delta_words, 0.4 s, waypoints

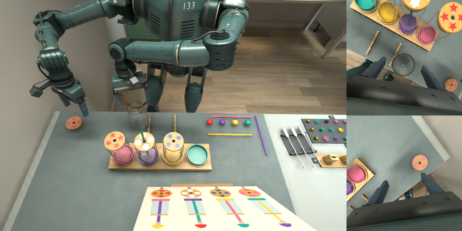R -366 562 385, -8 98 -15, -88 0 48, 86. L -140 554 402, 9 94 -33, -97 0 -26, 95. Base. Camera 726, 2 84 53, 100 -2 0

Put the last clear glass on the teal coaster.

R right 0 L down 10 near 1 tipaway 0 B500500500
